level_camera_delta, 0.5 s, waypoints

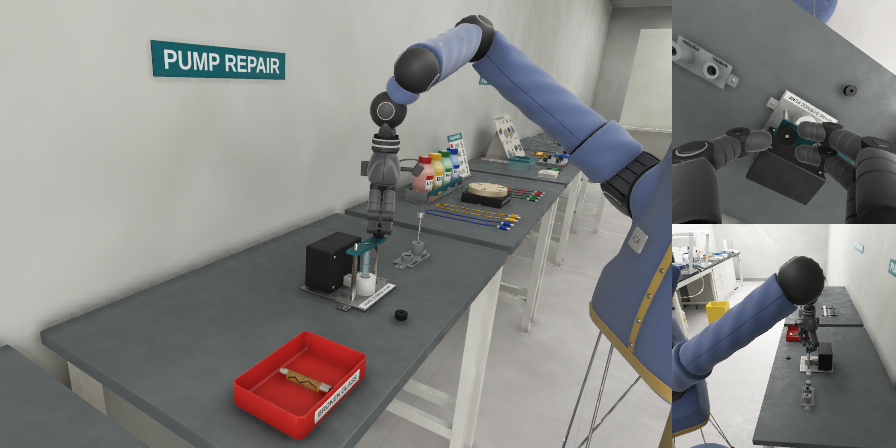R 112 328 974, 0 100 0, -11 0 -99, 28, tips 0 -26 158, 15 25 160, -15 24 160. Camera 1289, 1 31 95, 100 -4 0

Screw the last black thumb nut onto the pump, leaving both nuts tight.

R512484454500438500502t500499500i500501500m500500500
